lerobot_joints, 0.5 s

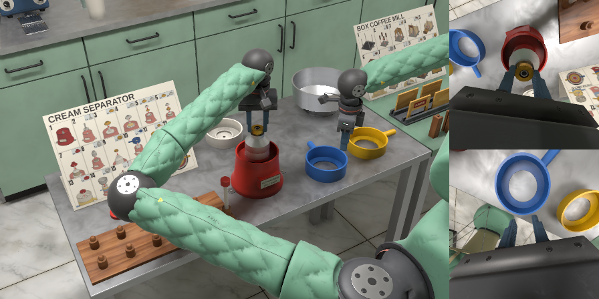R joints 128 44 -120 126 -69 74 30, 599 -151 132, 0 0 -100, 66 -75 0, 32. L joints 97 38 -77 107 -80 104 -138, 713 97 212, 0 0 -100, 49 87 0, 35. Torso joints 461. Base. Camera -319 736 1046, 71 -36 -60, -48 -88 -3
{"right_j1.pos": 128.4, "right_j2.pos": 44.4, "right_j3.pos": -120.1, "right_j4.pos": 126.1, "right_j5.pos": -69.2, "right_j6.pos": 73.8, "right_j7.pos": 30.5, "right_grip.pos": 29, "left_j1.pos": 96.8, "left_j2.pos": 37.6, "left_j3.pos": -76.8, "left_j4.pos": 107.4, "left_j5.pos": -79.8, "left_j6.pos": 104.5, "left_j7.pos": -137.5, "left_grip.pos": 32, "t1.pos": 461.1, "forward.pos": 0.0, "left.pos": 0.0, "turn_left.pos": 0.0}

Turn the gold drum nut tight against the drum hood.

{"right_j1.pos": 128.3, "right_j2.pos": 44.4, "right_j3.pos": -120.1, "right_j4.pos": 126.1, "right_j5.pos": -69.3, "right_j6.pos": 73.7, "right_j7.pos": 30.5, "right_grip.pos": 29, "left_j1.pos": 98.6, "left_j2.pos": 37.9, "left_j3.pos": -79.3, "left_j4.pos": 107.4, "left_j5.pos": -78.9, "left_j6.pos": 102.9, "left_j7.pos": -160.6, "left_grip.pos": 23, "t1.pos": 462.4, "forward.pos": 0.0, "left.pos": 0.0, "turn_left.pos": 0.0}
